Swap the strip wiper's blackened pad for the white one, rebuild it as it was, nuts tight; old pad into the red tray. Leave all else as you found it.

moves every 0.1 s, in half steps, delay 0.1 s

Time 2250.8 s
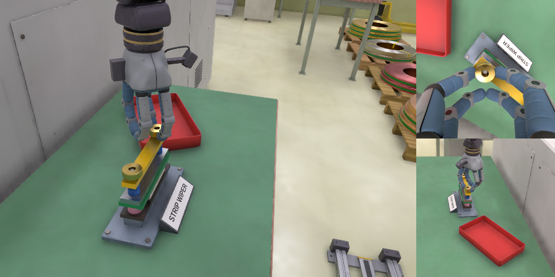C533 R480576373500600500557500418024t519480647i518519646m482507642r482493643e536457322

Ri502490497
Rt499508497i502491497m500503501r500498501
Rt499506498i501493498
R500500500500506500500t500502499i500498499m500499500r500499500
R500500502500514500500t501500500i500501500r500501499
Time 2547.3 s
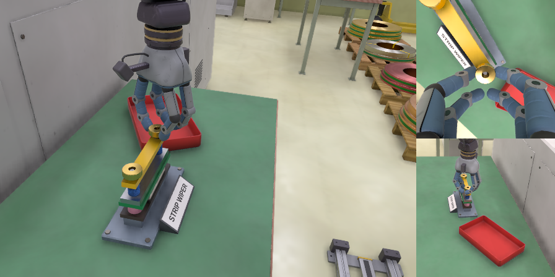C533 R485576379500600500413500550024t519480647i518521646m482509643r482490643e538457325

R483500506500380500500i501488496r500501500
R482500500500380500500t499505498i501492498m500503501r500497501
R482500498502382502500t499506498i501490498m500501501r500499501
R481498496502382502500t499508497i501490497m500500499
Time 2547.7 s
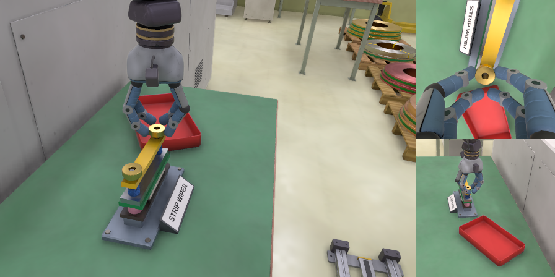C533 R482576380500600500405500470025t519479647i518520646m482511644r482489644e537458326

R485500492500380500500t499506498i501491497m500501500r500499500
R485500490502380500500t499508498i501491497m500499500r500501500
R490500483502382500500t499507498i501492497m500501501r500499500
R492498483502382502500t500508497i501489496m500498499r500502499
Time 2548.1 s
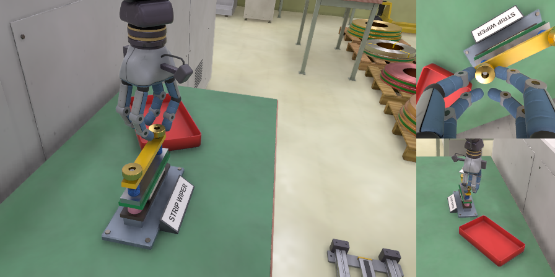C533 R480576378500600500449500414025t519479647i518520646m482511644r482489644e535458325

R496500482500382500500t500510496i501488496m500497498r500503498
R500500482500382500500t500508498i501491498m500500499r500501500
R500500484500392500500t499509497i501489497m500499500r500501500
R505498487500414500500t499506498i501494498m500504502r500496501
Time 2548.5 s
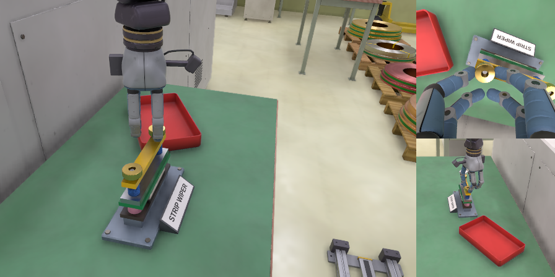C533 R479576374500600500536500407025t519479647i518520646m482509642r482490643e536457323

R503500492500444500500i501492498r500497501
Rt499506498i501493498r500496501
Ri501493498r500498501
R500500500500500500500i501492498r500500501
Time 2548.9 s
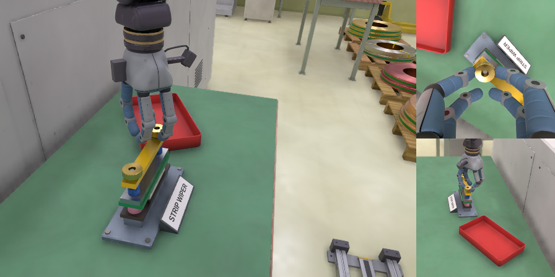C533 R480576373500600500558500418025t518479647i518520646m482512644r482487645e536457322

Rt500508497i501491497m500498499r500502499
R500500500500502500500t500504499i501495499m500499500r500501500
R498500500500508500500t500499500i500499500m500500501r500500499
R498500502500520500500i500501500m500502500r500498500
R496500504500534500500t500499500m500502500r500498500
R497500508500558500500t500499500i500501500m500502500r500497501
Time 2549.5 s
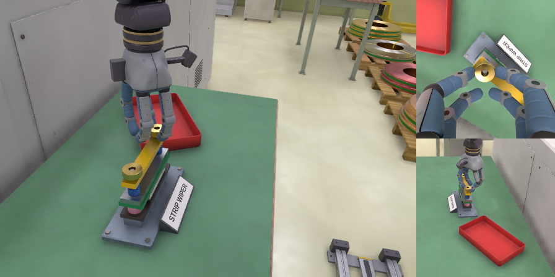C533 R479576374500600500550500413027t519478647i518521647m482512644r482487644e536457323

R497500512500584500500t500499500i500501500m500502500
R500500516500604500500t500495500i500505500m500506501r500494501
R500500516498610500500t500494500i500506500m500512502r500489501
R504500516498610500500t500496500m500512502r500489502
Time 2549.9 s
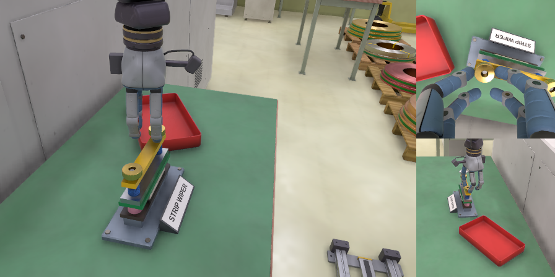C533 R479576376500600500492500400033t519474647i518524647m482516645r482483645e535458324

R506502515500610500500
R510500515500610500500m500505501r500495501
R512500513498610500500
R515500508498610500500
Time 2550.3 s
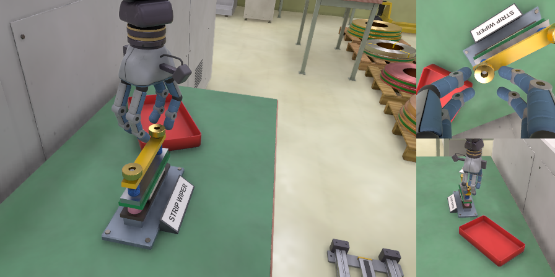C533 R480576379500600500431500427040t519472647i518528647m482526646r482474647e536458325

R515502506500610500500m500501500
R516500502500610498500
R518500500498610500500
R518500496498610500500
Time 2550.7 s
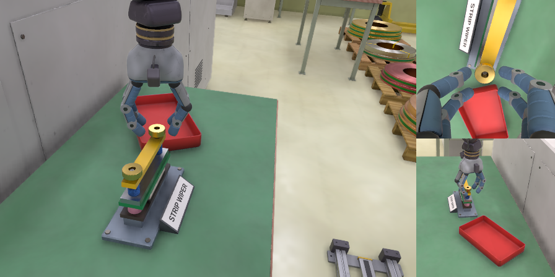C533 R483576380500600500400500506040t519472647i518528647m482528647r482472647e538458326

R515500494500612500500
R513500490500610498500
R511500489500610500500
R507500489498588500500
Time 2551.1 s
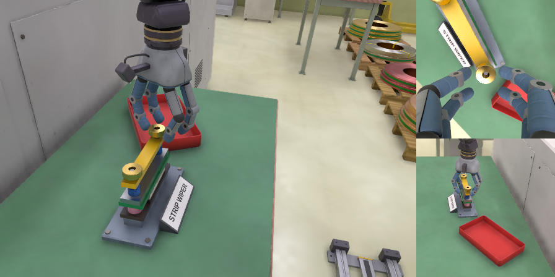C533 R486576379500600500426500567040t519472647i518528647m482528647r482472647e539456325

R503500494498546500500
R502500500500514500500
hold
R500500500
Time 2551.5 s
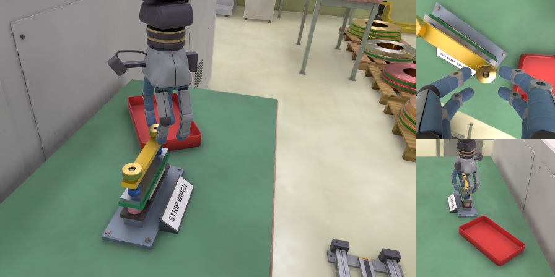C533 R487576378500600500458500591040t519472647i518528647m482528647r482472647e540456324

hold
Rt500504500i500496500m500496500r500504500
Rt500506500i500495500m500495500r500505500
Ri500495500m500495500r500505500
Rt500506500i500495500m500495500r500505500
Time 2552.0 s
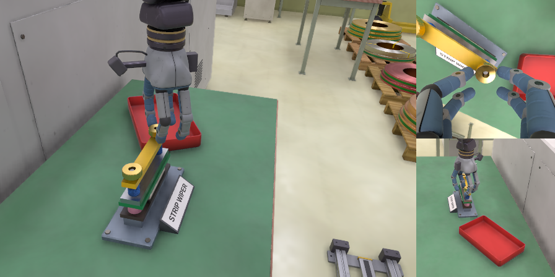C533 R487576378500600500458500591032t519476647i518524647m482524647r482476647e540456324

Rt500505500i500495500m500495500r500505500
Rt500502499i500497499m500498499r500502499
Rt500506498i500492498m500493498r500507498
Rt500510496i500485495m500488496r500512496
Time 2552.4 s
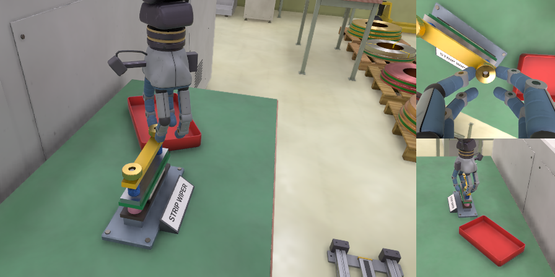C533 R487576378500600500458500591027t519479647i518522647m482520646r482480646e540456324

Rt500512496i500483494m500486495r500514495
hold
R500500500500494500500t500513496i500482494m500493498r500507498
R500500502500486500500
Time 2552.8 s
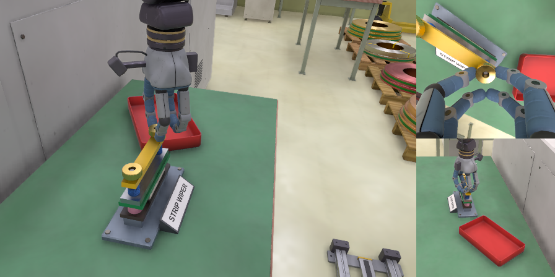C533 R487576378500600500457500590024t519480646i518521646m482507642r482493642e540456324

R498500504500468500500t500512496i500483494m500498500r500502500
R495500507500450500500t500510497i500485495m500500501r500499500
R491500509500426500500t500508497i500488496m500503501r500497501
R489500509500406500500t499506498i500491497m500505502r500495502
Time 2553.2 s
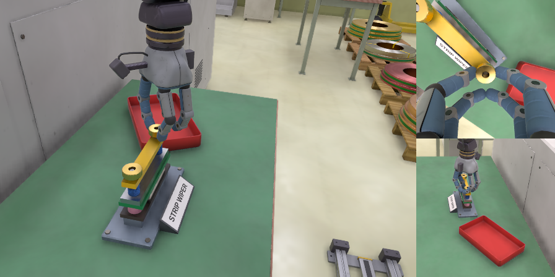C533 R486576379500600500430500571024t519480647i518521647m482507643r482492643e539456325

R487500508502392500500t499505498i500493498m500506502r500494502
R485498508502386500500t499504499m500506502r500494502
R483498506502386500500t499505499m500503501r500497501
R482500500500386500500t499507498i500490497m500499499r500501500
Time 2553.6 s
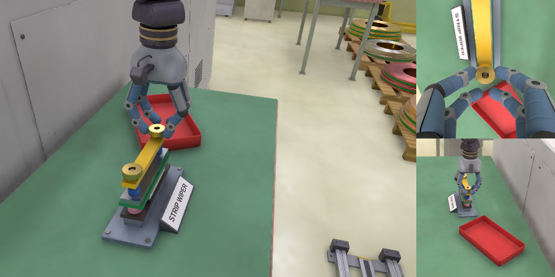C533 R483576380500600500400500502025t519479647i518520646m482514645r482486645e537458326

R484500498500386502500t499510497i500488496m500495498r500505498
R485500494500386502500t500511496m500494498r500506498
R485498492502386502500t500510497m500496499r500504499
R484500488502386500500t499509497i501490497m500499500r500501500
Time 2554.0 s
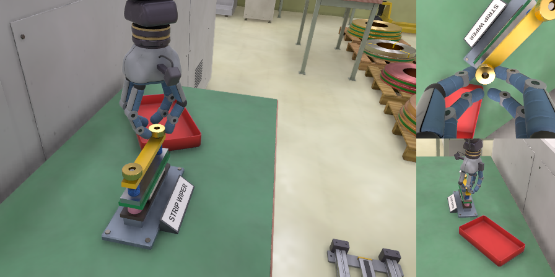C533 R480576379500600500428500430024t519480647i518520646m482509643r482491643e536458325

R490500483502386500500t499507498i501492498m500504501r500497501
R492500485500386502500t499507498i501493498r500496501
R496500482500386500500t499506498i501495499m500505502r500495502
R500500482502386500500t499506498i501495499m500504501r500495501
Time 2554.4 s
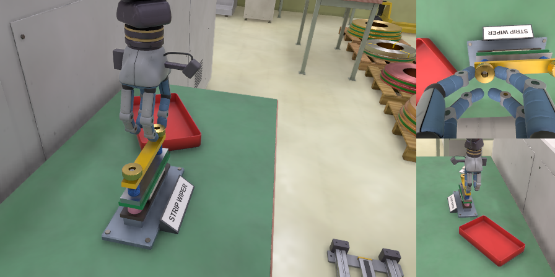C533 R479576376500600500500500400025t519479647i518520647m482512644r482488644e535458324

R500500484502396500500i501493498m500501500r500498500
R505500487500418500500t499507498i501493498r500501500
R503500492500446500500t499510497i501489497m500496499r500504499
R504498496500474500500t500512496i501486495m500493498r500507498
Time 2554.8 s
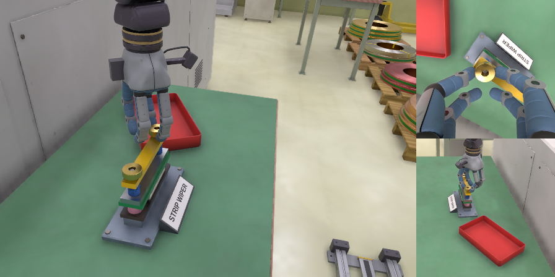C533 R479576373500600500555500417025t518479647i518520647m482513644r482487645e536457322

Rt500509497i501491497m500498499r500502499
R500500500t500507498i501494498m500502501r500498501
Rt500506498i501494498m500505501r500495501
R500500500500504500500t500503499i501497499m500501500r500499500
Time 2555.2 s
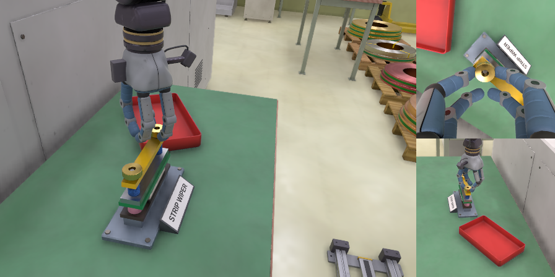C533 R480576373500600500558500419025t519479647i518520647m482512644r482488644e536457322

R500500500500508500500t499500500i500499500m500497499r500503499
R498500502500520500500t500499500i500500499m500497499r500503499
R496500504500536500500i500501500m500499500r500501500
R497500508498560500500t500499500i500501500m500501500r500499500
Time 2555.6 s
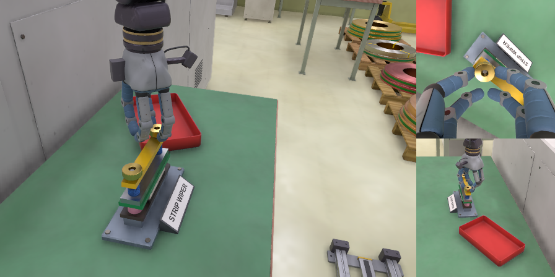C533 R479576374500600500546500411028t519478647i518521646m482510643r482490643e536457322

R498500514498588500500i500501500m500502500r500498500
R500500516500606500500t500496499i500504500m500506500r500494500
R500500516500614500500t500493499i500508500m500513502r500487502
R504500518500616500500t500495499i500506500m500514502r500486502
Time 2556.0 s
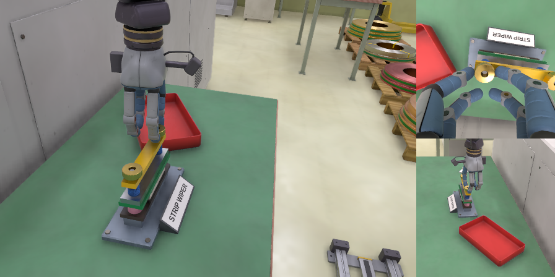C533 R479576377500600500480500402035t519474647i518525647m482515644r482484644e535458324

R508502517498616500500t500498500m500512502r500489502
R512500513498616500500r500493502
R513500511498616500500m500504501r500496501
R515500508500616498500
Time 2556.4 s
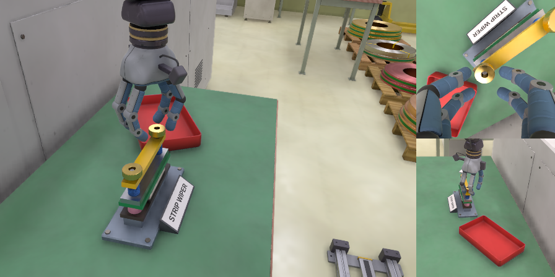C533 R481576379500600500415500448041t519472647i518528647m482527646r482473646e536458326

R517500506500616498500
R518500502500616500500
R518500498498616500500
R515500494498616500500
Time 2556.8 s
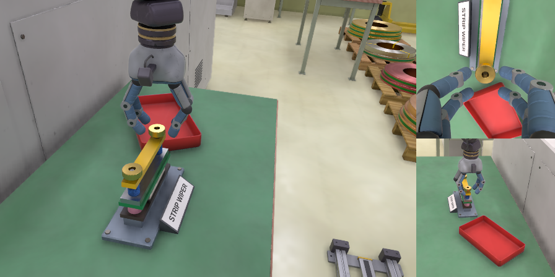C533 R484576380500600500403500526041t519472647i518528647m482528646r482472646e538457325

R515500492500616500500
R515500488500616500500
R511500487500616500500
R506500483498616500500
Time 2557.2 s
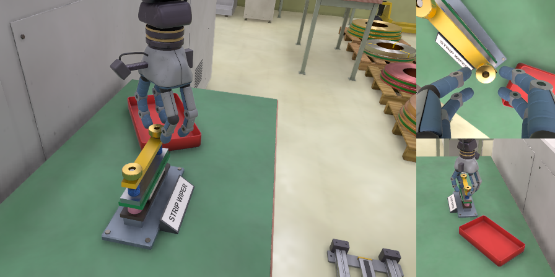C533 R487576378500600500444500583041t519472647i518528647m482528646r482472646e539456324

R504500481498616500500
R500500484498616500500
R498500484500616500500
R494500485500616500500
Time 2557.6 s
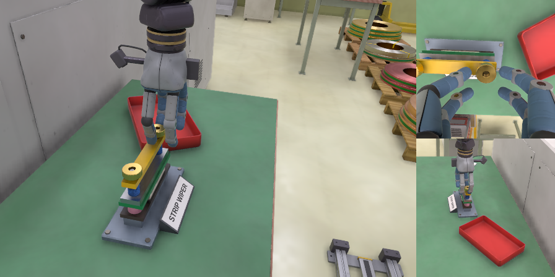C533 R487576374500600500531500595041t519472647i518528647m482528646r482472646e540455322

R490500485498616500500
R486502487498616500500
R485502490498616498500
R483500494498616498500
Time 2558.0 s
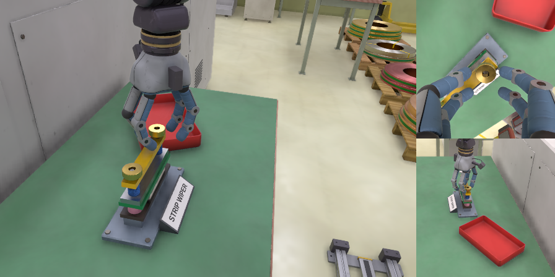C533 R485576372500600500591500543041t519472647i518528647m482528646r482472646e539455321

R482500498500616500500
R484500500500616500500
R484500502500616500500
R486500504498592500500
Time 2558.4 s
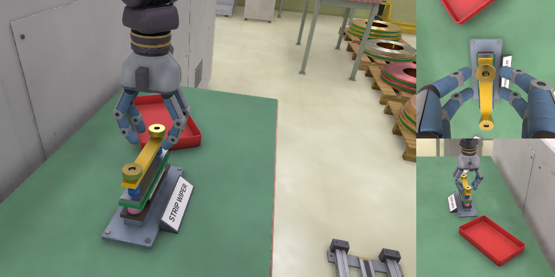C533 R482576372500600500593500463041t519472647i518528647m482528646r482472646e537456321

R492500503500548500500
R498500502500514500500
hold
hold
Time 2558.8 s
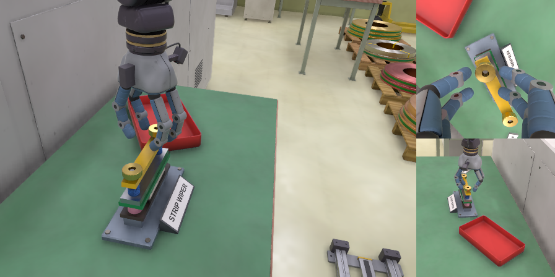C533 R481576372500600500583500444041t519472647i518528647m482528646r482472646e537456322

Rt500504500i500496500m500497500r500503500
Rt500507500i500493500m500494500r500507500
Rt500505500i500495500r500505500
Rt500505500i500495500r500505500
Rt500505500i500495500m500496500r500505500
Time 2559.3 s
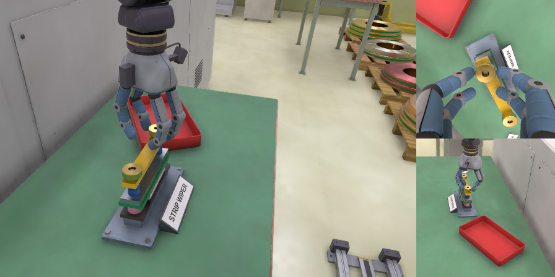C533 R481576372500600500583500445029t519477647i518523647m482523646r482477646e537456322

Rm500496500
Rt500504499i500494498m500495499r500505499
Rt500508496i500488495m500490496r500510496
Rt500511495i500483493m500486494r500513494
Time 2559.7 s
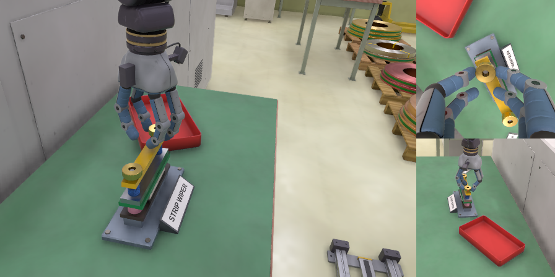C533 R481576372500600500583500445026t519479647i518521647m482518646r482482646e537456322

Rm500489496
R500500498500496500500t500513496i500483494m500492498r500508497
R502500498500486500500
R504500498500468500500r500503500
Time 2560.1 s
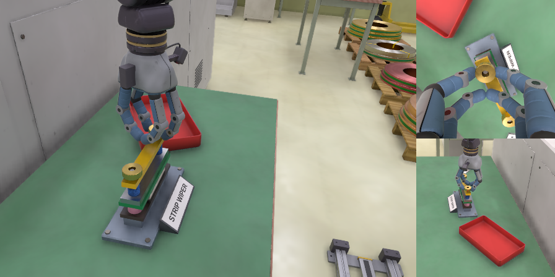C533 R481576372500600500584500446024t519480646i518520646m482507642r482493641e537456321

R508500497500450500500
R512500497500426500500t499511496i500484495m500499500r500501500
R516498498502402500500t499510497i500486496m500501500r500499500
R518498500502388500500t499509497i500487496m500502501r500498501
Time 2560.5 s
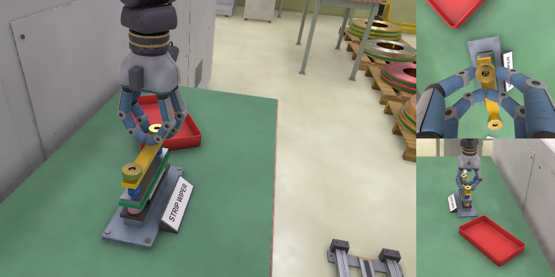C533 R483576371500600500599500484024t519480647i518521646m482507642r482493642e538455321

R518500502500382500500t499508497i500488496m500503501r500498501
R515500506500382500500i500490497m500503501r500497501
R513500511500380500500t499507498m500503501r500497501
R512500513502380500500
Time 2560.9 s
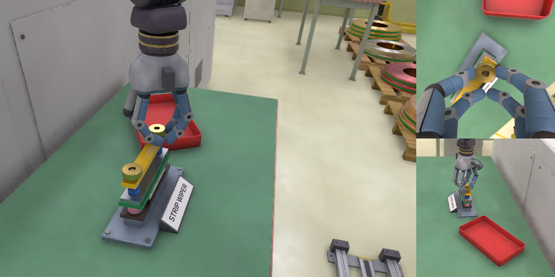C533 R486576372500600500579500561024t519481646i518521646m482510643r482491643e540455321

R508500517502380502500t500508498i500486496m500499500r500501500
R506500517500382500500t500510497i500485495m500497499r500503499
R502500518500382500500t500509497i500486495
R500500516502380500500t499508497i500488496m500500499r500500499
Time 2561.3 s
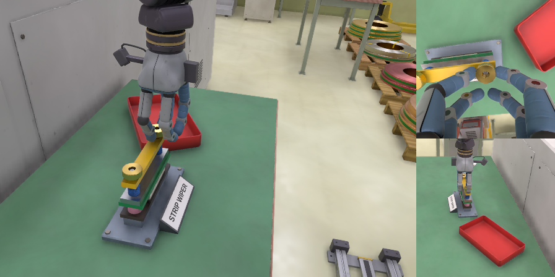C533 R487576376500600500509500600024t519480647i518520646m482509643r482491643e540455323

R500500516502380500500t499506498i500491497m500503501r500497501
R492500515500382500500t499505498i501492498m500505502r500495502
R490500515500382500500t499506498i501491498
R487500512500380500500m500501501r500499501
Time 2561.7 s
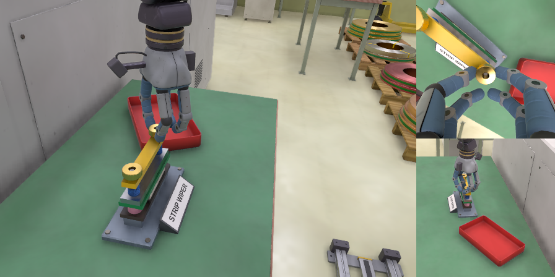C533 R486576379500600500433500574025t519480647i518521647m482512644r482489644e539457325

R485498508502380500500t499508497i501489496m500498499r500501499
R483498506502382500500t499509497i501488496m500496499r500504499
R482500500502382500500i501488496m500497499r500503499
R482500498500380502500i501487496m500498499
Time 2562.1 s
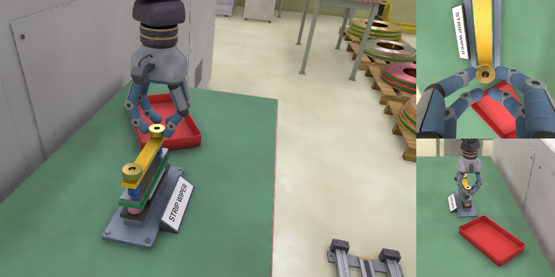C533 R483576380500600500400500500024t519480647i518520646m482510644r482490643e537458326

R481500494500380502500i501488496
R483500490500382500500t500508497i501489497m500501500r500499500
R485498490502382502500i501491497r500498500
R488500485502382500500t499508498i501492498m500503501
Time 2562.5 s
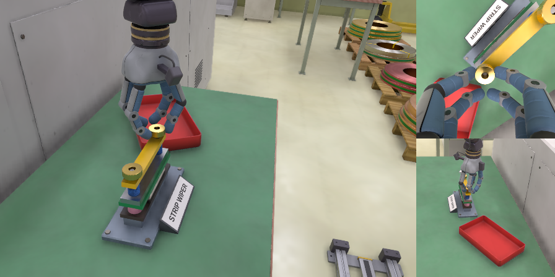C533 R480576379500600500425500434024t519479647i518520646m482509643r482491643e536458325

R490498485502380502500t499509497i501491497m500501500r500499500
R494500483500380500500t499511496i501488496m500498499r500503499
R502500482500382500500i501487496m500496499r500504499
R502500482500394500500t499512496i501486495m500496499r500504499
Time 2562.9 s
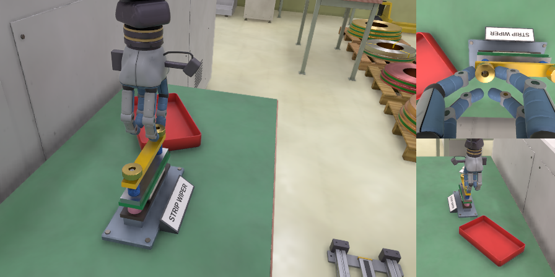C533 R479576376500600500508500400024t519480647i518520646m482510643r482490643e535458323

R504500485500416502500i501485495m500497499r500503499
R503500492500444502500t499511497i501486496m500499500r500501500
Rt499510497i501488496m500501500r500499500
R500500498500492500500t500509497i501490497m500502501r500498501
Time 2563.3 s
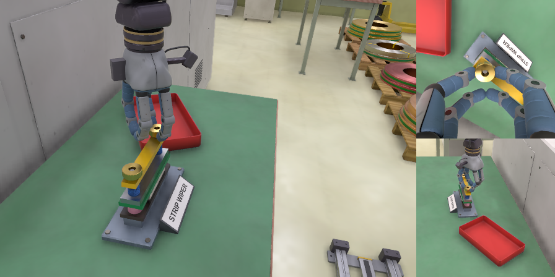C533 R480576373500600500557500418024t519480647i518520646m482508643r482493642e536457322

Rt500508497i501491497m500504501r500496501
Rt500507498i501493498m500505502r500495502
R500500500500504500500t499503499i501496499m500502501r500498501
R500500502500508500500t499500500i500499500m500498499r500502499
